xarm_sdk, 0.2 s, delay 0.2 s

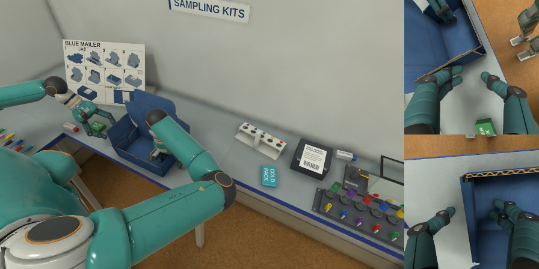R 451 -91 23, 7 -4 -100, 0 100 -4, 65, tips 0 -39 145, 12 47 147, -12 39 147. L 415 178 93, 18 -53 -83, -84 36 -40, 32, tips 0 26 146, 12 -23 147, -12 -24 147. Base. Camera 63 -462 724, 59 35 -72, 50 -87 -1
right.set_servo_cartesian([451.2, -91.3, 22.5, -177.9, 4.2, -180.0])
right.set_gripper_position(437)
right.move_thumb(0.0, -38.8, 145.1)
right.move_index(11.5, 47.4, 146.9)
right.move_middle(-11.5, 38.9, 146.9)
left.set_servo_cartesian([415.4, 177.8, 93.4, -154.1, -22.3, -123.4])
left.set_gripper_position(218)
left.move_thumb(0.0, 25.7, 145.8)
left.move_index(11.5, -23.0, 146.6)
left.move_middle(-11.5, -24.4, 146.7)
base.move(0.0, 0.0, 0.0)

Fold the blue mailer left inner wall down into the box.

right.set_servo_cartesian([450.6, -94.3, 13.6, -176.1, 4.3, -180.0])
right.set_gripper_position(330)
right.move_index(11.5, 37.7, 148.1)
right.move_middle(-11.5, 38.5, 147.0)
left.set_servo_cartesian([432.3, 178.0, 101.0, -157.4, -6.5, -145.5])
left.set_gripper_position(226)
left.move_thumb(0.0, 25.6, 145.9)
left.move_index(11.5, -25.0, 146.6)
left.move_middle(-11.5, -24.8, 146.8)
base.move(0.0, -0.1, 0.0)
